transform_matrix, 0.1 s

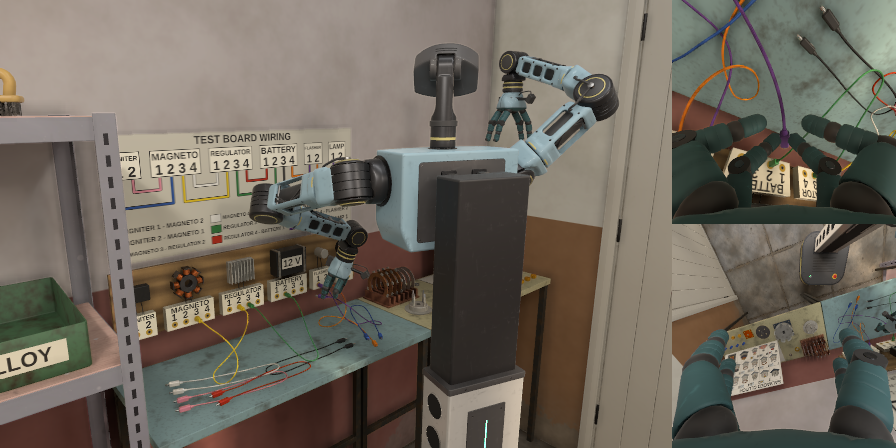R 266 -393 625, 0 0 -100, 0 100 0, 112, tips 19 -66 131, 19 66 131, -19 66 131, -19 -66 131. L 397 161 138, 22 27 -94, -79 61 -1, 29, tips 19 23 109, 19 -23 109, -19 -10 133, -19 12 133. Base. Camera -946 686 692, 90 -37 -22, -38 -93 -1
right matrix: -1.000 0.000 -0.002 0.266 0.000 1.000 0.002 -0.393 0.002 0.002 -1.000 0.625; gripper: 0.112; thumb: 0.019 -0.066 0.131; index: 0.019 0.066 0.131; middle: -0.019 0.066 0.131; ring: -0.019 -0.066 0.131
left matrix: -0.572 -0.789 0.222 0.397 -0.741 0.614 0.271 0.161 -0.351 -0.010 -0.936 0.138; gripper: 0.029; thumb: 0.019 0.023 0.109; index: 0.019 -0.023 0.109; middle: -0.019 -0.010 0.133; ring: -0.019 0.012 0.133
base: 0.000 0.000 0.000

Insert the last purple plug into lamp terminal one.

right matrix: -1.000 0.000 -0.002 0.266 0.000 1.000 0.001 -0.393 0.002 0.001 -1.000 0.624
left matrix: -0.730 -0.624 0.279 0.424 -0.587 0.781 0.212 0.109 -0.350 -0.009 -0.937 0.152; gripper: 0.030; index: 0.019 -0.024 0.109; middle: -0.019 0.006 0.126; ring: -0.019 -0.006 0.125
